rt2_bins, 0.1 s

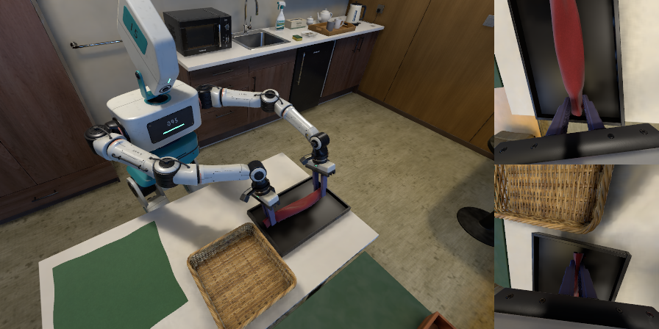R 618 100 809, 33 7 -94, -93 20 -31, 8. L 676 380 807, 30 -6 -95, -93 19 -31, 30. Base. Camera 912 -386 1651, -49 54 -69, 72 69 3

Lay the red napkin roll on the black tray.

0 128 128 129 128 128 128 195 128 128 129 128 128 128 195 128 128 128
